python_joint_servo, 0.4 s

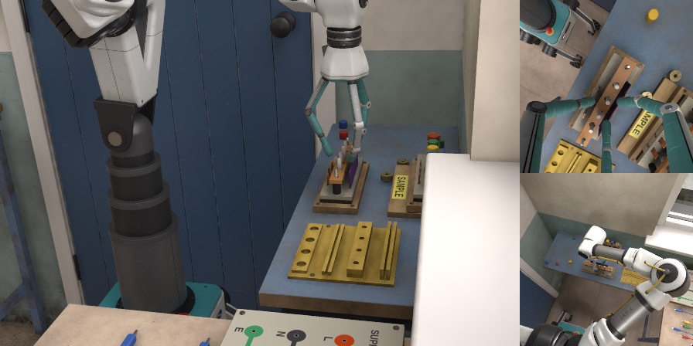R joints 128 37 -126 126 104 -63 78, 497 -119 79, -1 1 -100, 100 0 -1, 40, tips 0 -28 199, 22 13 199, -22 13 199. Torso joints 279. Base. Camera 668 -1287 569, -25 88 -41, 97 25 -7
arm.servo_j([2.229, 0.642, -2.198, 2.196, 1.812, -1.108, 1.357])
arm.gripper.move(0.040)
arm.move_thumb(0.000, -0.028, 0.199)
arm.move_index(0.022, 0.013, 0.199)
arm.move_middle(-0.022, 0.013, 0.199)
torso.move(0.279)
base.move(0.000, 0.000, 0.000)

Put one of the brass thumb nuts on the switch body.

arm.servo_j([2.234, 0.643, -2.193, 2.193, 1.821, -1.115, 1.352])
arm.gripper.move(0.042)
arm.move_index(0.023, 0.014, 0.199)
arm.move_middle(-0.024, 0.014, 0.199)
